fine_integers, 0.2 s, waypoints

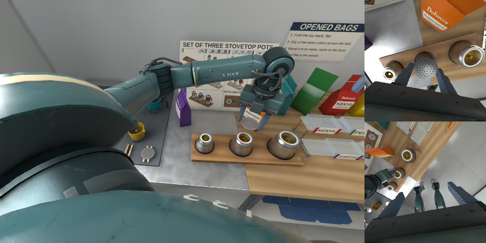R 478 -54 376, 0 0 -100, 0 -100 0, 110. L 512 156 140, 1 0 -100, 25 -97 1, 59. Base. Head 45 47. Camera 86 56 538, 48 48 -73, 71 -71 0
47763,-5432,37616,31407,-1,1,11000,51197,15645,13955,31125,3920,96,5875,0,0,0,7856,8188

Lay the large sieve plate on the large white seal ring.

47753,-5442,37616,31415,-1,-6,11000,54303,11128,13855,31104,3504,179,5436,-7,11,-1,7848,8185
